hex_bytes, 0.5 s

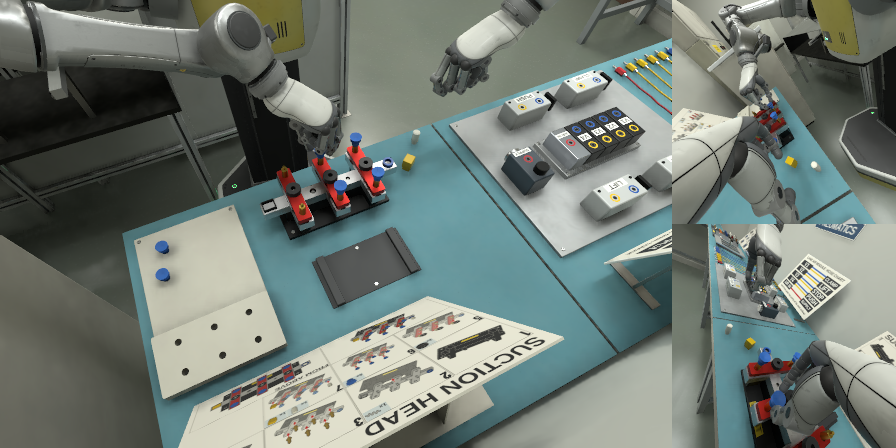R -31 522 477, 5 100 1, 94 -4 -34, 11, tips 15 31 134, 17 69 135, 7 48 68, -11 46 60. L 232 491 596, 0 100 0, 90 0 43, 28, tips 15 -20 122, 16 -82 123, 7 -47 80, -11 -43 71. Base. Camera 642, 0 86 51, 100 0 0

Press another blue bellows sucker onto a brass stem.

5CD6057588207FC804BBB7F379380380087A8017F97FE8868007E88828027FE7FF800800800BA7800800800800800800800800800800800800800800800
